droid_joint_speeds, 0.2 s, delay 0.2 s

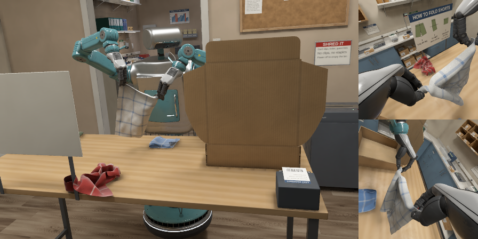R joints 134 28 -94 91 111 -77 23, 489 -66 346, -14 -13 -98, 72 66 -19, 0, tips 16 40 123, 21 55 125, 4 56 124. L joints 100 50 -64 115 85 -78 68, 489 124 281, -15 -41 -90, -99 13 11, 0, tips 14 -42 122, 21 -54 124, 4 -54 124. Torso joints 256. Base. Camera 1746 559 536, -93 -27 -27, -26 96 -7

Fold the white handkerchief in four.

[-0.10, -0.19, 0.17, -0.26, 0.14, -0.14, -0.57, 1.00, 0.000, 0.000, 0.000, 0.000, 0.000, 0.000, 0.000, 0.000, 0.000, -0.34, 0.27, 0.08, 0.17, -0.03, 0.50, 0.07, 1.00, 0.000, 0.000, 0.000, 0.000, 0.000, 0.000, 0.000, 0.000, 0.000, 0.000, 0.000, 0.000, 0.00]
